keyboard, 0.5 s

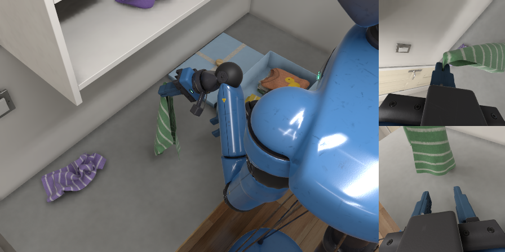R 110 1158 893, -83 55 -9, -10 0 99, 45. L -63 898 828, -80 54 25, 56 83 -3, 2. Base. Camera 1333, 1 79 61, 100 -1 0

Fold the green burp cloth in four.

R> a14 f8 s12 e16 j2 L> a3 f1 w20 i3 q11 j3 x2
